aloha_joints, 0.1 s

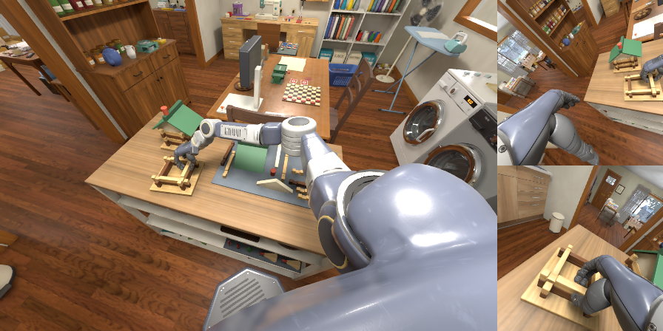R joints 20 75 -95 52 113 -41 -31, 620 -8 78, -9 20 -98, 62 78 10, 21, tips 15 29 125, 23 65 125, 6 65 126, -10 43 56, -22 41 51. L joints 61 94 -41 97 78 -107 30, 465 306 427, 0 0 -100, -100 0 0, 96, tips 15 12 123, 21 -106 124, 4 -106 125, -13 -107 122, -28 -104 102. Torso joints 631. Base. Head -28 51. Camera 101 -35 646, 55 -30 -78, -47 -88 0
[1.066, 1.645, -0.719, 1.698, 1.366, -1.870, 0.521, 1.00, 0.015, 0.012, 0.123, 0.021, -0.106, 0.124, 0.004, -0.106, 0.125, -0.013, -0.107, 0.122, -0.028, -0.104, 0.102, 0.347, 1.302, -1.660, 0.912, 1.966, -0.720, -0.548, 0.22, 0.015, 0.029, 0.125, 0.023, 0.065, 0.125, 0.006, 0.065, 0.126, -0.010, 0.043, 0.056, -0.022, 0.041, 0.051, 0.631, 0.000, 0.000, 0.000, -0.493, 0.895]

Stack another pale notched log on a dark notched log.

[1.067, 1.645, -0.719, 1.698, 1.366, -1.870, 0.521, 1.00, 0.015, 0.012, 0.123, 0.021, -0.106, 0.124, 0.004, -0.106, 0.125, -0.013, -0.107, 0.122, -0.028, -0.104, 0.102, 0.349, 1.303, -1.661, 0.915, 1.966, -0.720, -0.546, 0.23, 0.015, 0.029, 0.125, 0.023, 0.065, 0.125, 0.006, 0.065, 0.126, -0.010, 0.041, 0.061, -0.021, 0.040, 0.055, 0.631, 0.000, 0.000, 0.000, -0.491, 0.893]
